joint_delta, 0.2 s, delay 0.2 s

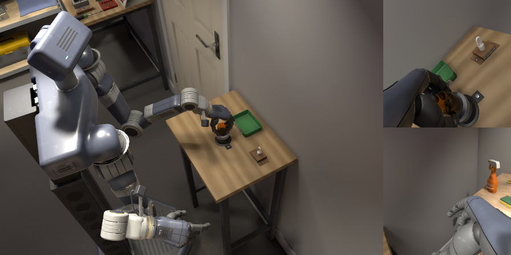R joints 84 13 21 135 71 -115 16, 245 -413 251, 66 33 -68, 56 -81 15, 48, tips 15 3 124, 15 90 125, 6 43 75, -10 40 67, -22 39 60. L joints -32 25 3 93 -15 -83 20, 510 0 73, 1 0 -100, -99 11 -1, 37, tips 15 -20 125, 21 -72 126, 4 -71 126, -13 -71 121, -27 -74 109. Torso joints 630. Base. Camera 171 -856 1197, 15 63 -76, 93 -35 -10

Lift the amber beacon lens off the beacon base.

R500500500500500500500483t499508500i500490500m500500500r499500500l500500501 L502501500501504500493482t503470491i499518495m501510496r500507500l500508500 B500500500
